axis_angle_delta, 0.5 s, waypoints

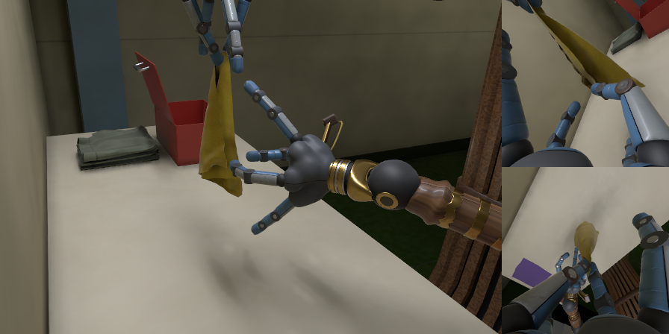R 663 -225 459, 0 0 -100, -100 7 0, 0, tips 0 -1 179, 116 0 177, 3 13 185, -116 0 177. L 645 -126 270, 56 -83 -7, -83 -56 1, 36, tips 0 28 179, 146 0 157, 0 -27 179, -146 0 157. Base. Camera 965 577 575, -39 -84 -38, -91 42 2

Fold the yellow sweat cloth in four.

right position: 0.1 0.0 0.0; thumb: 0.0 2.2 -1.5; index: 0.0 0.0 0.0; middle: -0.3 -4.4 -2.9; ring: 0.0 0.0 0.0
left position: 2.7 -1.6 0.0; gripper: 3.6; thumb: 0.0 0.0 0.0; index: 0.0 0.0 0.0; middle: 0.0 0.0 0.0; ring: 0.0 0.0 0.0
